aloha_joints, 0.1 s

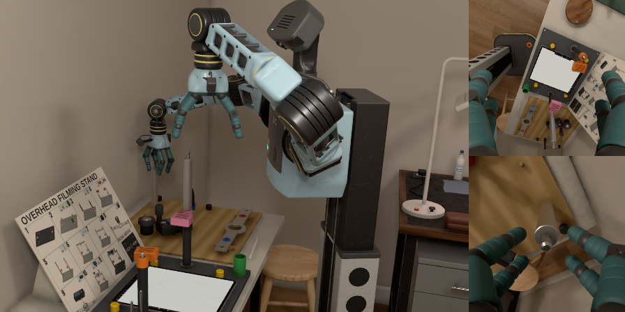R joints 97 80 -115 72 -83 73 -138, 426 -580 155, 0 0 -100, 61 -79 0, 43, tips 18 -29 131, 19 30 131, -19 30 131, -19 -30 131. L joints 153 60 -107 115 -45 111 59, 312 234 513, 0 0 -100, 100 0 0, 112, tips 19 66 131, 19 -66 131, -19 -66 131, -19 66 131. Torso joints 739. Base. Camera 400 1413 820, -12 -95 -29, -99 11 4
[2.672, 1.056, -1.871, 2.011, -0.788, 1.939, 1.026, 1.00, 0.019, 0.066, 0.131, 0.019, -0.066, 0.131, -0.019, -0.066, 0.131, -0.019, 0.066, 0.131, 1.688, 1.404, -2.009, 1.254, -1.447, 1.269, -2.405, 0.38, 0.018, -0.029, 0.131, 0.019, 0.030, 0.131, -0.019, 0.030, 0.131, -0.019, -0.030, 0.131, 0.739, 0.000, 0.000, 0.000]

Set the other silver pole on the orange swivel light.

[2.672, 1.057, -1.871, 2.012, -0.787, 1.940, 1.026, 1.00, 0.019, 0.066, 0.131, 0.019, -0.066, 0.131, -0.019, -0.066, 0.131, -0.019, 0.066, 0.131, 1.675, 1.403, -2.012, 1.254, -1.442, 1.247, -2.406, 0.38, 0.018, -0.029, 0.131, 0.019, 0.030, 0.131, -0.019, 0.029, 0.131, -0.019, -0.030, 0.131, 0.739, 0.000, 0.000, 0.000]
